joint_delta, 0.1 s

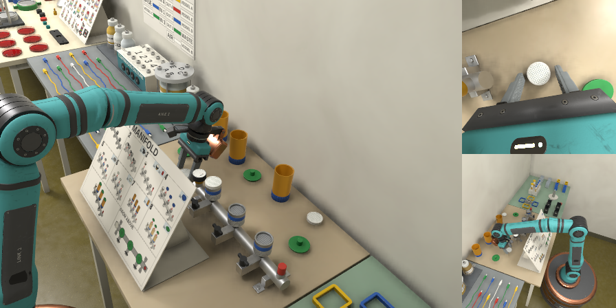R joints 33 11 101 4 86 11, 583 -324 18, -22 22 -95, 71 70 0, 62. Base. Camera -437 -614 901, 79 12 -61, 19 -98 5

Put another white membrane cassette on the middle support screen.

R500501500500501500481
